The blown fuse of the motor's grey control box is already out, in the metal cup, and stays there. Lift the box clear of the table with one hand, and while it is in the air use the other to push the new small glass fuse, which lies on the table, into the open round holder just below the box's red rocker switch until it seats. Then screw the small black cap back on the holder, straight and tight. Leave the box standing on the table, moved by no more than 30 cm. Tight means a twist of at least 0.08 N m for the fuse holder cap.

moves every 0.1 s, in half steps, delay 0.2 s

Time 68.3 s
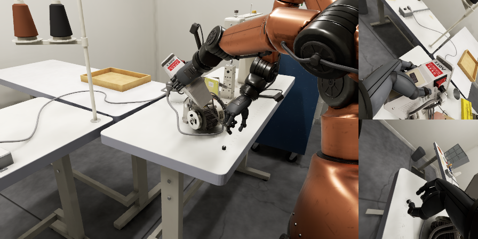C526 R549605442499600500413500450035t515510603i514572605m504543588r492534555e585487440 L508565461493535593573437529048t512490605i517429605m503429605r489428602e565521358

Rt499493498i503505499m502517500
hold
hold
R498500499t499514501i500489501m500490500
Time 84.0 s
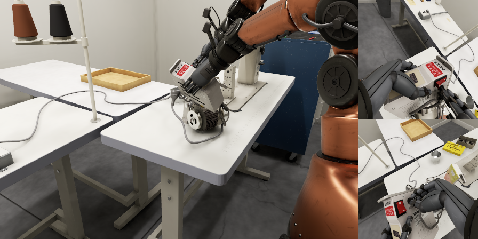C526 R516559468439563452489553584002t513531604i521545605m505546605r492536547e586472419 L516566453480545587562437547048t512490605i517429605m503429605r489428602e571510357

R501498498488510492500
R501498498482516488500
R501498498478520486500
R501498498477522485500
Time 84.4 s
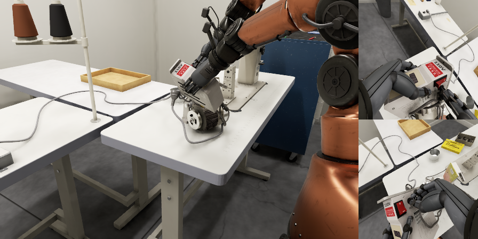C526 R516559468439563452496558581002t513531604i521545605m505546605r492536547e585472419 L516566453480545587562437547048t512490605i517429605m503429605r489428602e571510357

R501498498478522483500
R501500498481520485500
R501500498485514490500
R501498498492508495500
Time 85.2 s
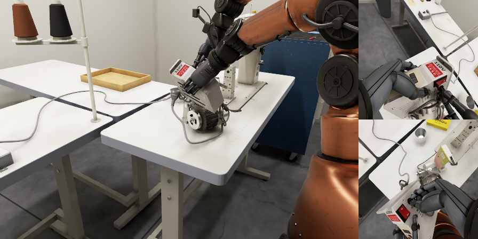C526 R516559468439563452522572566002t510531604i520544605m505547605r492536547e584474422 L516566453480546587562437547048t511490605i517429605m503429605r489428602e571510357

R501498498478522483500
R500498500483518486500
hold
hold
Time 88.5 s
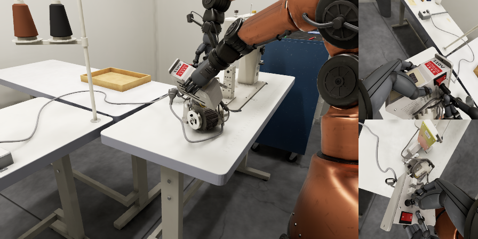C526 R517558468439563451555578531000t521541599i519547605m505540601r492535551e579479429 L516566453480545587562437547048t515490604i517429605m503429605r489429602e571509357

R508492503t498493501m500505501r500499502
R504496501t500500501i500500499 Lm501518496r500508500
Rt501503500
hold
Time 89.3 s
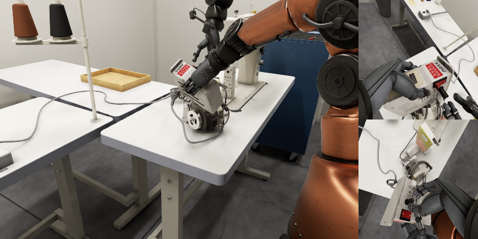C526 R519556470439563451555578532022t512522604i520557606m506556606r492534555e580479429 L516566453480545587562437547048t509490604i517429605m503428605r489427602e571509357

Rt500501500
R504496501 Lt509457484
R511492505
R522494507506502499500
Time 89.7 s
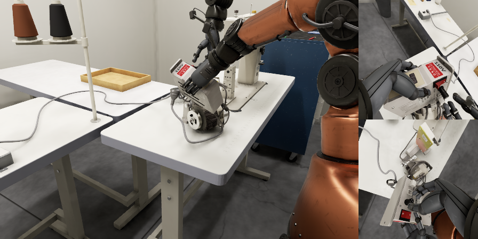C526 R519556470439563451555578532020t512523605i520556606m506556606r492534555e580479429 L516566453480545587562437547048t510490604i517429605m503428605r489428602e571509357

R533502508509504497500
R542512506512506496500 Lt509457484
R546520504515508495500
R541522503513508494500
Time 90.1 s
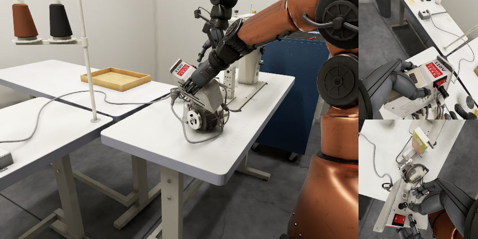C526 R525557472439566457557575535020t512523605i520555606m506556606r492534555e582477426 L516566453480545587562437547048t511490604i517429605m503429605r489428602e571510357

R532518502511506495500
R519510500512498500500
R508502498519484508500 Lt509457483
R504500498529468514500
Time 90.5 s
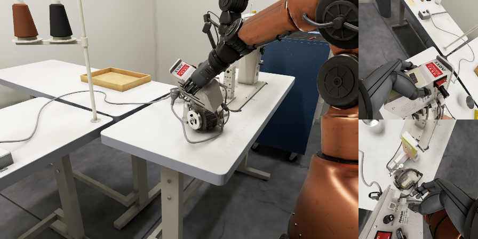C526 R532562474439571465559570540020t512523605i520555606m506556606r492534555e584474422 L516566453480545587562437547048t512490604i517429605m503429605r489428602e571510357

R501498498541454522500
R501498498544448524500
R501498498539454521500
R501498498536460519500
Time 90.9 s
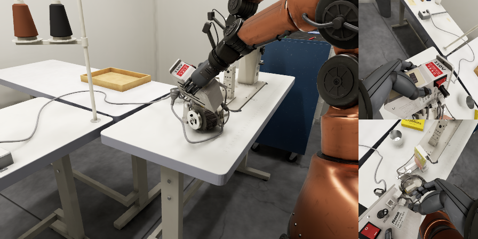C526 R532562474439571465532562572020t512523605i520555606m506556606r492534555e587471416 L516566453480545587562437547048t513490604i517429605m503429605r489428602e571510357

R501498498533462519500
R504498498531464515500
R501498498529466514500
R501498498530466517500
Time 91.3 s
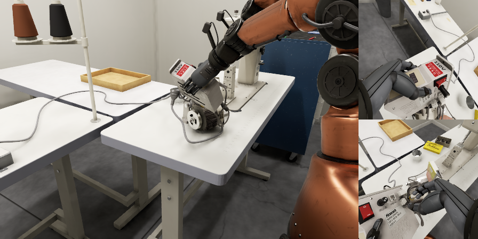C526 R532562474439572465501544590020t512523605i520555606m506556606r492534555e590470414 L516566453480545587562437547048t513490604i517429605m503429605r489428602e571510357

R501498498531462518500
R501498498534460517500
R500496500537458520500
R500496500542452523500
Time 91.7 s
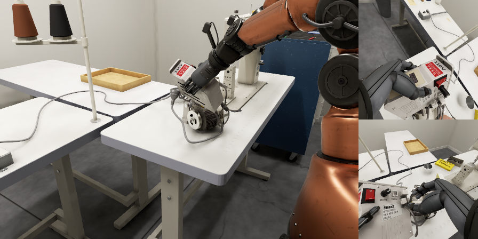C526 R532562473440572465472522593020t512523605i520555606m506556606r492534555e590471417 L516566453480545587562437547048t513490604i517429605m503429605r489428602e571509357

R500498500547444526500
R502498501551442528500
R503498499549444527500
R502498497541454522500e493532548
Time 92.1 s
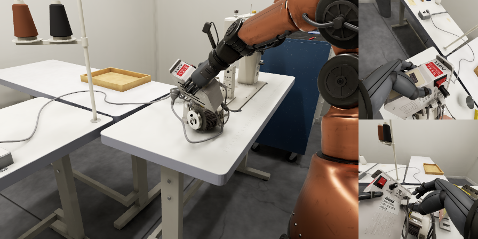C526 R532562474439572465437483576020t512523605i520555606m506556606r492534555e586476426 L516566453480545587562437547048t513490604i517429605m503429605r489428602e571509357

R502500497531466515500
R501498498516482508500
R499498497505492503500
hold
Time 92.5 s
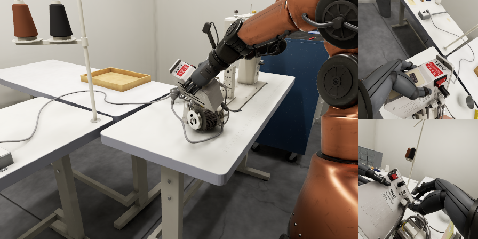C526 R532562474439572466424460551020t512523605i520555606m506556606r492534555e584481433 L516566453480545587562437547048t513490604i517429605m503429605r489428602e571509357

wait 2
Rt500496501i499505501m499497498
Rt500486502i498516502m499487488
Rt500475500i496526500m499480471
Rt500471498i494528497m500484463
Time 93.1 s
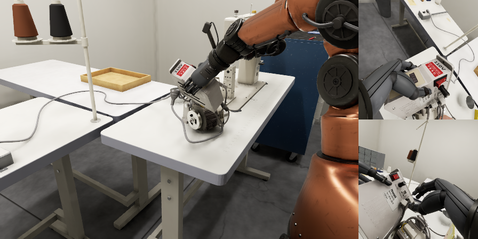C526 R532562474439572466424460551022t512521605i520558606m505554604r492534555e584481433 L516566453480545587562437547048t513490604i517429605m503429605r489428602e571509357

Rt500478497m501494470
Ri496509497
Ri498503499
Rm500500498
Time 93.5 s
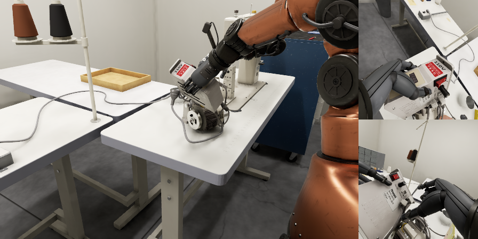C526 R532562474439572466424460551057t512492604i514587605m505536566r492534555e584481433 L516566453480545587562437547048t513490604i517429605m503429605r489428602e571509357

hold
Rt501515501i500488501
Rt500516501
Ri500487501
Rt500510500i500487500
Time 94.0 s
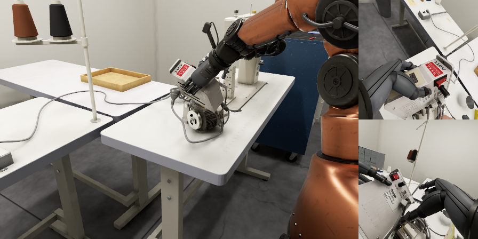C526 R532562474439572466424460551050t513496605i513583605m505537563r492534555e584481433 L516566453480545587562437547048t513490604i517429605m503429605r489428602e571509357

Rt500513500i500487500
Rt500513500i500488500
Rt500511500i500488500
Rt500508500i500493500
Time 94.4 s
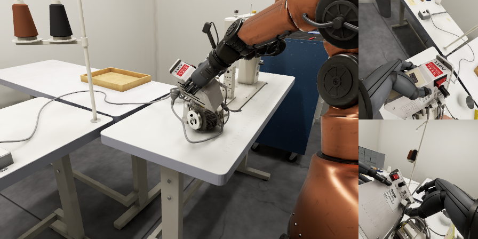C526 R532562474439572466424460551024t513514605i513565605m505537563r492534555e584481433 L516566453480545587562437547048t513490604i517429605m503429605r489428602e571509357

Rt500502500i500495500
Rt500503500i500497500
Rt500504499i500495499
Rt501515495i502484495m500500498r500500498
Rt501507498i501493498m500500499r500500499
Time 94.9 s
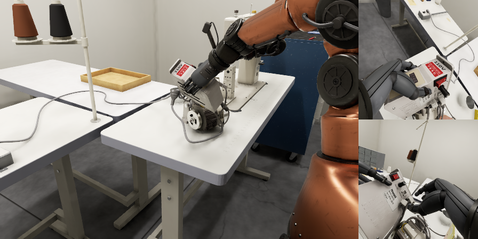C526 R532562474439572466424460551013t513521605i513557605m505536563r492534555e584481433 L516566453480545587562437547048t513490604i517429605m503429605r489428602e571509357

Rt501514496i502487496m500500498r500500498
Rt499493503i498509503m500500501r500500501
hold
hold
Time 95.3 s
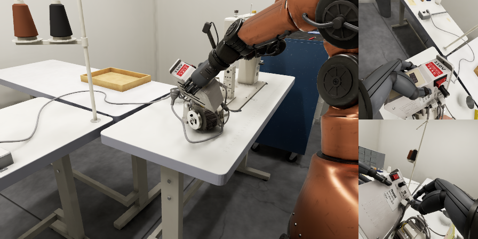C526 R532562474439572466424460551000t514533601i515545602m505536561r492534554e584481433 L516566453480545587562437547048t513490604i517429605m503429605r489428602e571509357

hold
Rt500498500i500501500
hold
hold
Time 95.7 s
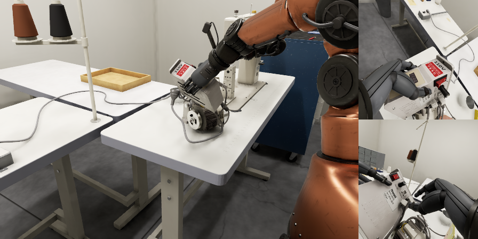C526 R532562474439572466424460551010t512523605i513555605m505537562r492534555e584481433 L516566453480545587562437547048t513490604i517429605m503429605r489428602e571509357

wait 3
R499500497
R498502496
R496504495
R494506494
R494506494
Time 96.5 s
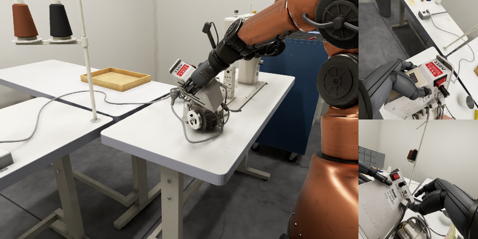C526 R531562473439572466424460551010t512523605i513555605m505537562r492534555e584481433 L516566453480545587562437547048t513490604i517429605m503429605r489428602e571509357

R494506494
R496506495
R496506495
R493506496
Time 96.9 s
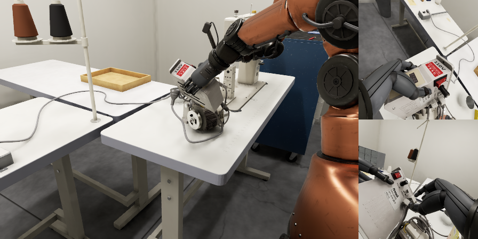C526 R530564472439572466424460551010t512523605i513555605m505537562r492534555e583482434 L516566453480545587562437547048t513490604i517429605m503429605r489428602e571509357

R493504496
R498504496
R499502497
R499500497
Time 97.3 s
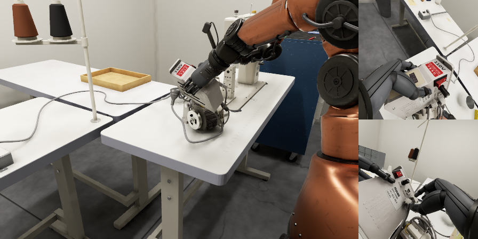C526 R529566472439572466424460551010t512523605i513555605m505537562r492534555e583482435 L516566453480545587562437547048t513490604i517429605m503429605r489428602e571509357

hold
hold
hold
R501498498500498500500
R498500499499494497500
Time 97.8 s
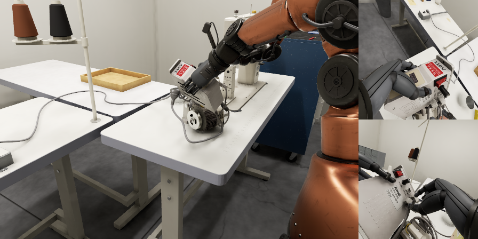C526 R528566472439572466424460551010t512523605i513555605m505537562r492534555e582483435 L516566453480545587562437547048t513490604i517429605m503429605r489428602e571509357

R496502499497488493500
R492502502496484492500
R490502501496482492500
R489504498497484493500
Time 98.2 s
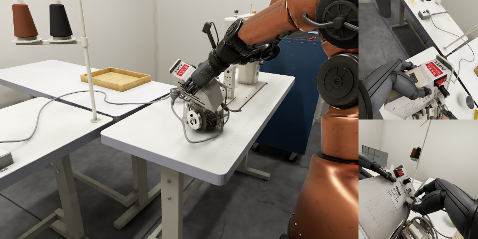C526 R528567472444573461419463546010t512523605i513555605m505537562r492534555e581484436 L516566453480545587562437547048t513490604i517429605m503429605r489428602e571509357

R491504496499488494500
R493504496
R496504495
R498504496
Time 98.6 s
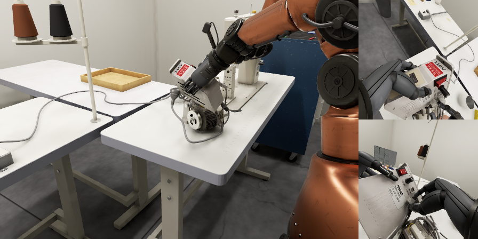C526 R526568471452575454414468539010t512523605i513555605m505537562r492534555e580486438 L516566453480545587562437547048t513490604i517429605m503429605r489428602e571509357

R498504496
R496504495
R496502495
R498502496
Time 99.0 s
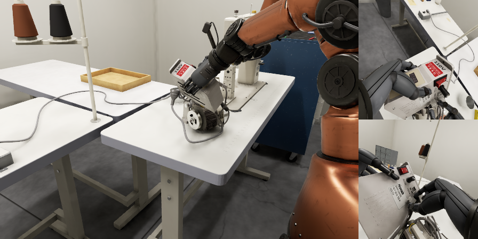C526 R525569471452575454413468538010t512523605i513555605m505537562r492534555e579486438 L516566453480545587562437547048t513490604i517429605m503429605r489428602e571509357

hold
hold
hold
hold
